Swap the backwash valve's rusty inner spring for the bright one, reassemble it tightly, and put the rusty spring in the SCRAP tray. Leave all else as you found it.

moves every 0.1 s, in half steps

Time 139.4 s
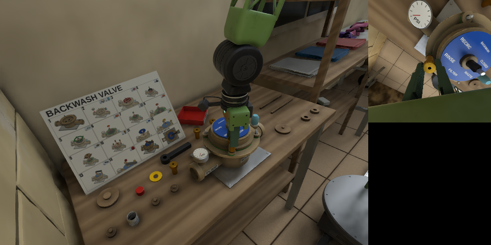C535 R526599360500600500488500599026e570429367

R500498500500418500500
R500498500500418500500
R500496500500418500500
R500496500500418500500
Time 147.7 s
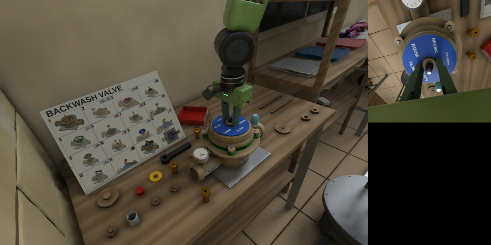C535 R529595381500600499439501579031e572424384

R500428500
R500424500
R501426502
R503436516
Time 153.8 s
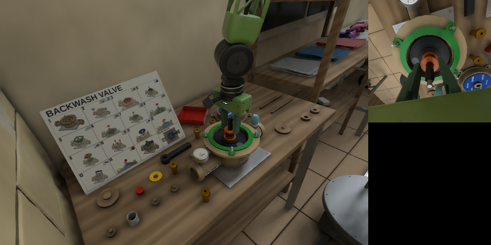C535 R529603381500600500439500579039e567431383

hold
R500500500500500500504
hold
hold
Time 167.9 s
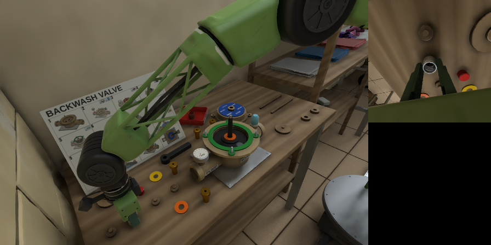C535 R451630323500600500439500579030e548509348

hold
hold
R500498500500500500493
R500500500500500500504
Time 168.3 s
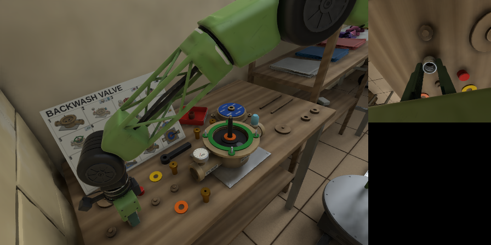C535 R451630323500600500439500579029e548509348

R500500500
hold
hold
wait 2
R500494500
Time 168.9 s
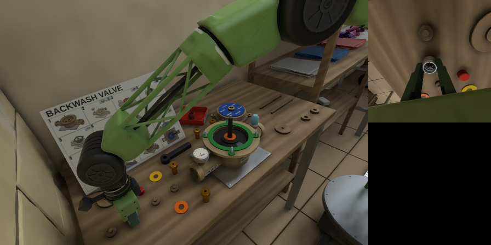C535 R451630323500600500439500579029e548509348

R503484503
R517468514
R535456528
R554444541
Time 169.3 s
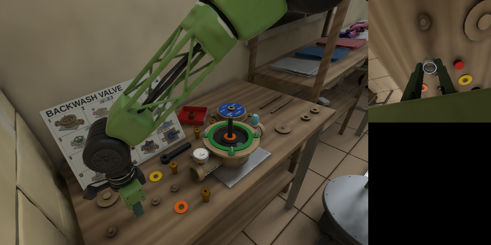C535 R456623327499600500439500579029e549497350

R572440551
R581438557
R586440562
R587442566
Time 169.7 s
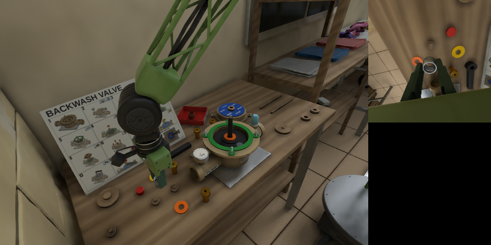C535 R474610340499600500439500579029e554468356

R590442567
R592444566
R590446567
R590448567
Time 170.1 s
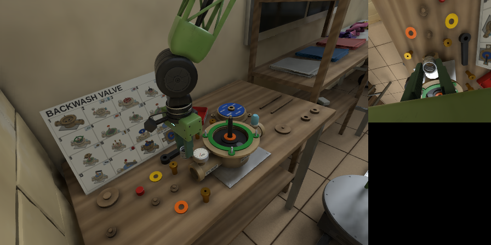C535 R494598355499600500439500579029e562445365

R590448567
R591450568
R593452568
R593456568
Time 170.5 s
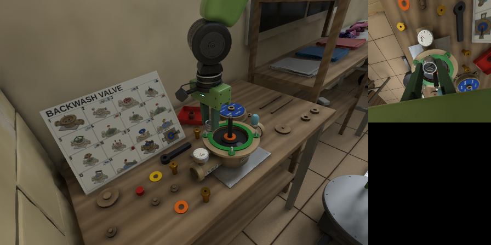C535 R514587369499600500439500579029e571426375

R590460567
R574474556
R554490541
R531504523
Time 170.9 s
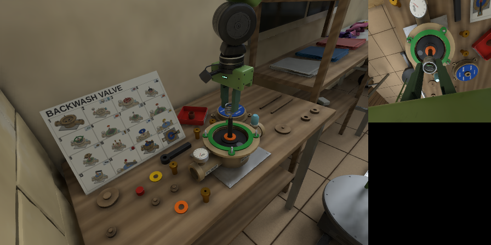C535 R528583380500600500439500579029e578415383

R510508508
R501506502
hold
R500500500
hold
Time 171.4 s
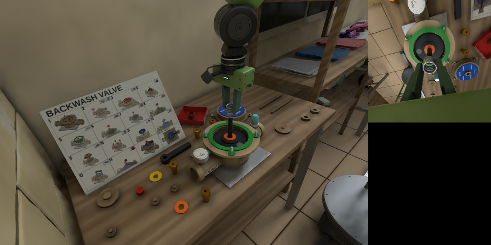C535 R529584381500600500439500579029e578416384

hold
R500504500
R499508498
R499514498
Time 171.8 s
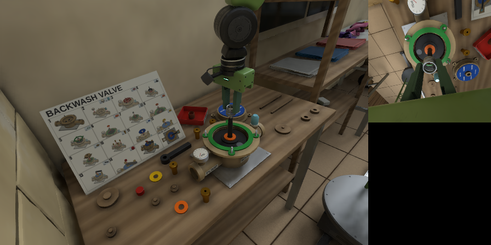C535 R529585380500600500439500579029e577416383

R500520500
R500522500
R500524500
R500530500
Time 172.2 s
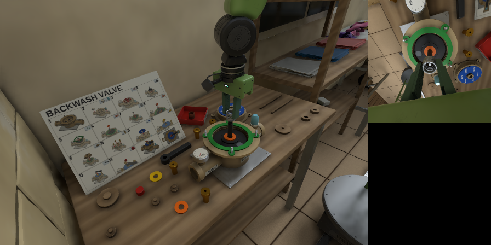C535 R529590380500600500439500579029e575420383

R500540500
R498548501
R498552501
R500550500
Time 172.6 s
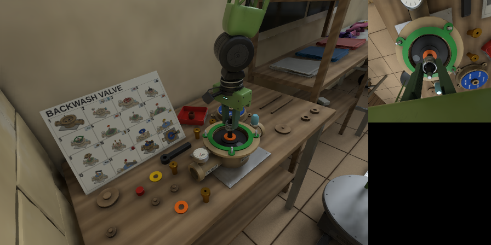C535 R529601381500600500439500579029e570428383

R500548500
R500536500
R500522500
hold
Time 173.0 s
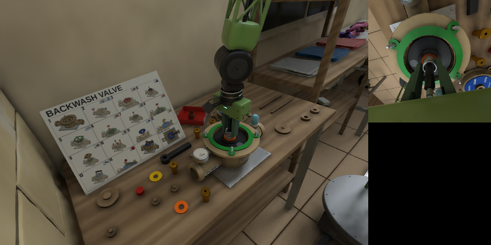C535 R529607381500600500439500579029e566434383

hold
R500500500500500500513
hold
hold
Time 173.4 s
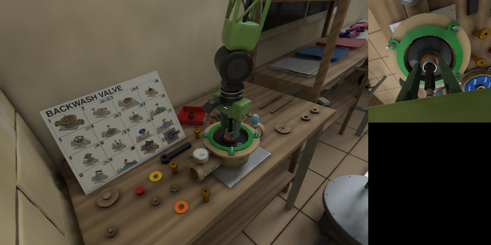C535 R529607381500600500439500579042e566434383

hold
hold
R500482500
R500460500
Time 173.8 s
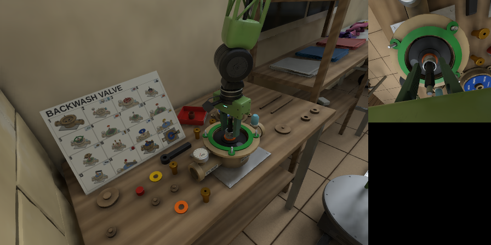C535 R529605381500600500439500579042e566433383

R500436500
R500422500500500500505
R491422491
R483434477
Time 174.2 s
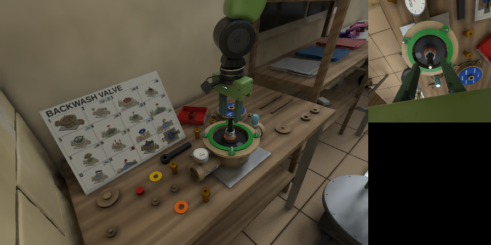C535 R527589379500600500439500579047e574421383

R459466453
R436498433
R425530418
R423548414
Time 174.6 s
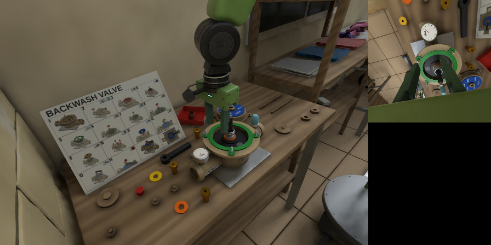C535 R514590364500600500439500579047e572425373

R426560415
R428568419
R429574422
R432580423
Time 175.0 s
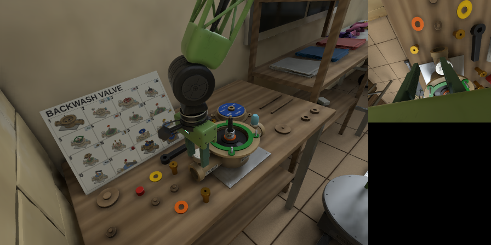C535 R498605346501600500439500579047e563443361

R436584428
R438588432
R449586446
R465582461
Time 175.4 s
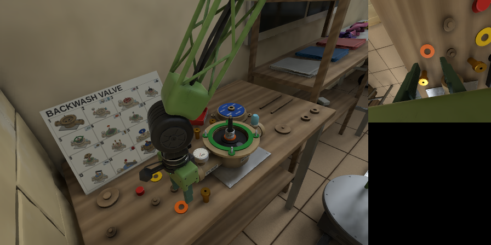C535 R486623333501600500439500579047e556466351

R481556478
R492528493
R498508501
hold
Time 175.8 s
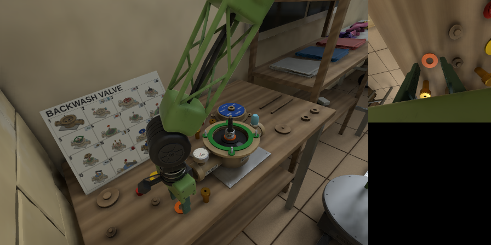C535 R485629331500600500439500579047e554474349

hold
hold
R500510500
R500522500
R500524500
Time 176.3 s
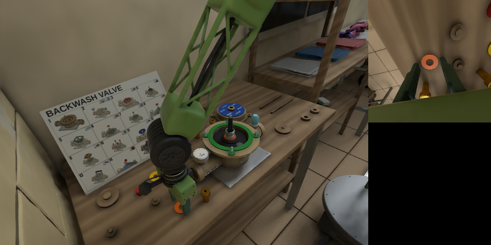C535 R485631331500600500439500579047e553476349

R500516500
R500506500
R500502500
R500500500500500500490
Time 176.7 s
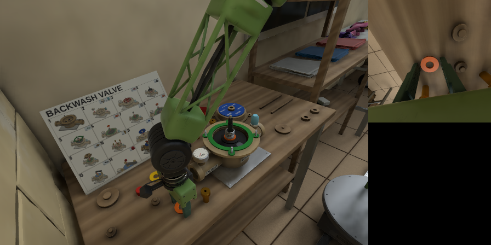C535 R485633331500600500439500579047e553478349

R500500500500500500487
hold
hold
hold
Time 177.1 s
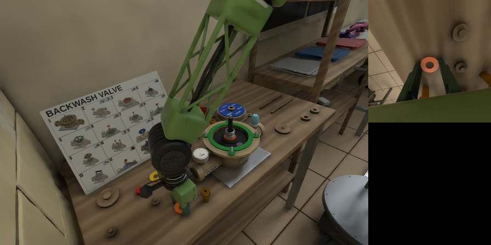C535 R485633331500600500439500579039e553478349

R500500500500500500493
hold
R500500500500500500504
hold
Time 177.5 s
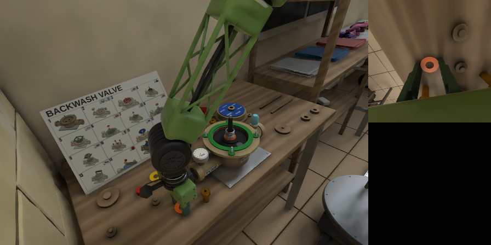C535 R485633331500600500439500579039e553478349

hold
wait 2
R500494500
R501482502
R509450509
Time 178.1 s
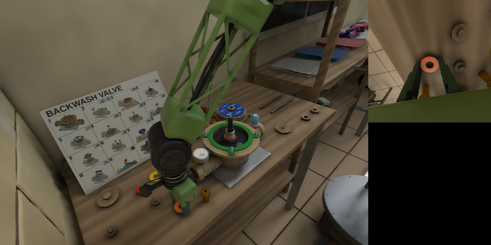C535 R485632331500600500439500579039e553477349

R518422520
R535406539
R549408554
R559412566
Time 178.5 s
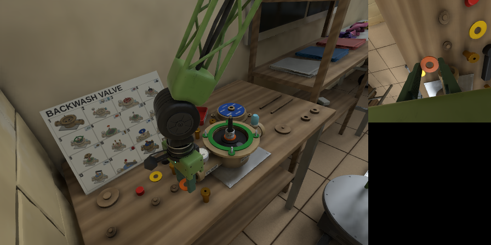C535 R492613339499600500439500579039e559456355

R566420573
R569428578
R572434579
R575438582
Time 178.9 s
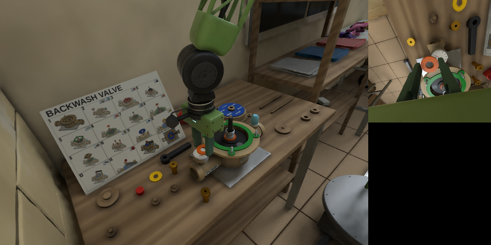C535 R507597356499600500439500579039e567435366

R576444584
R578452588
R574462585
R559480567
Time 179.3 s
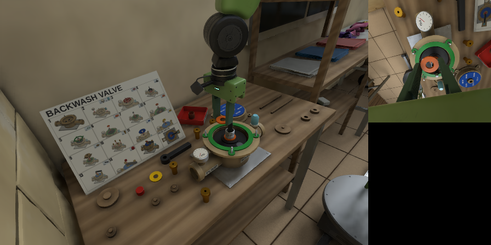C535 R523586374499600500439500579039e575420379

R543498546
R522510523
R506512508
hold
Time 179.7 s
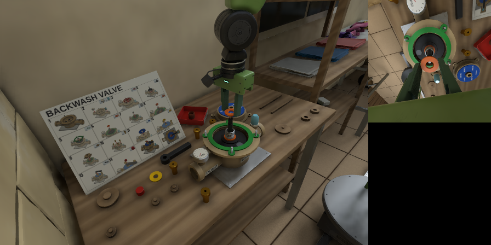C535 R529587381500600500439500579039e576418383

hold
hold
hold
R499504498
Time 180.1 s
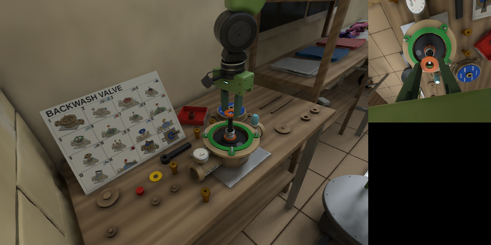C535 R529587381500600500439500579039e576418383

R499510498
R500516500
R500520500
R500522500
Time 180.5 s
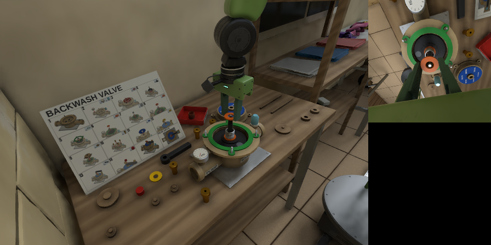C535 R529591380500600500439500579039e574421383

R500524500
R500530500
R500536500
R500540500
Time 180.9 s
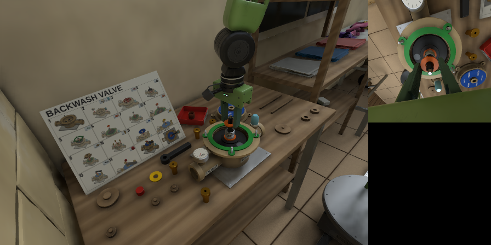C535 R529598380500600500439500579039e571426383

R500542500
R500532500
R500518500
hold
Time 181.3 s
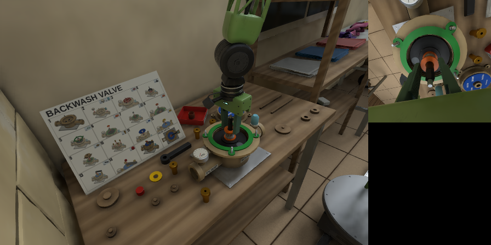C535 R529604380500600500439500579039e567431383

hold
hold
R500500500500500500510
R500500500500500500508
hold
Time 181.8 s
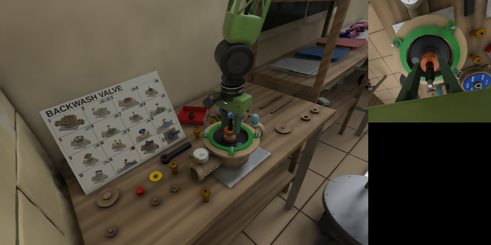C535 R529604380500600500439500579046e567431383

hold
R500492500
R500478500
R500458500
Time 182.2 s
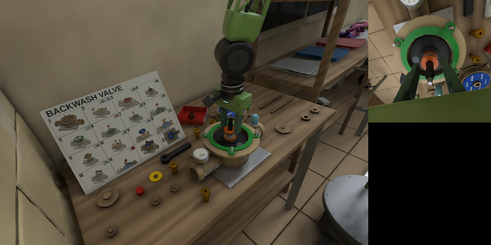C535 R529601380500600500439500579047e569429383

R500442500
R500422500500500500494
R501404502
R501392506
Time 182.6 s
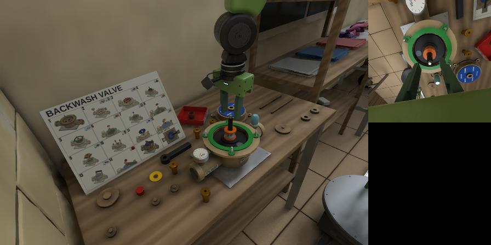C535 R529585381500600500439500579041e577417383

R503388512
R505388520
R508390532
R511410548
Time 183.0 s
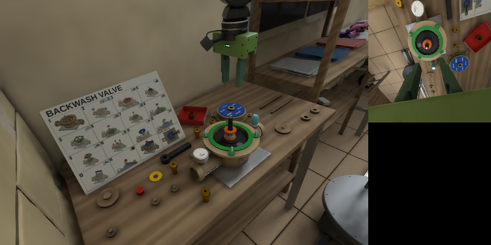C535 R530560385500600500439500579041e592399387

R513442562
R514482575
R518520587
R520550592
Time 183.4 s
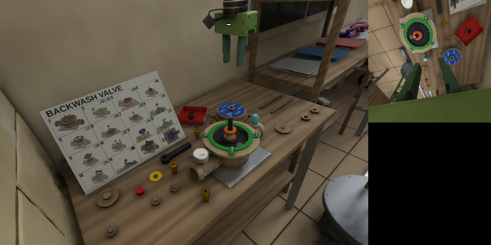C535 R533555401500600500439500579041e597395398

R518570588
R519582579
R516588574
R515592570
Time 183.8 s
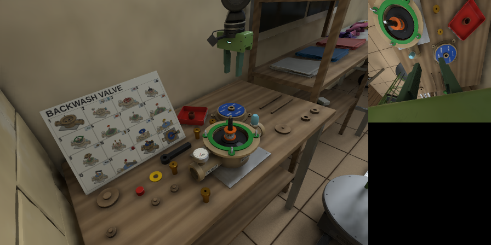C535 R537572419500600500439500579041e588405411

R516594568
R516596563
R515598561
R513600558
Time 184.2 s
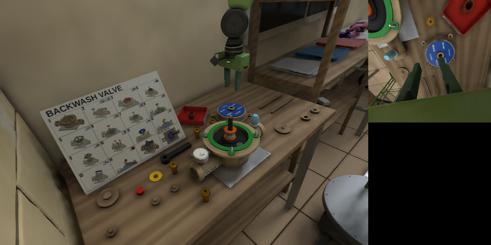C535 R540593433500600500439500579041e578421424

R512602556
R509596549
R507582539
R505560524
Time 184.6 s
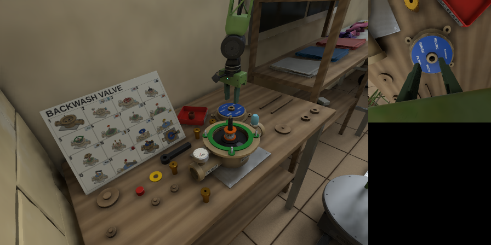C535 R543614444500600500439500579041e570438436

R504532509
R502512499
hold
hold
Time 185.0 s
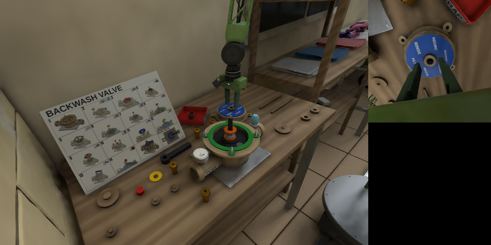C535 R543618445500600500439500579041e568442437

hold
hold
R498510501
R498522501
R500526500
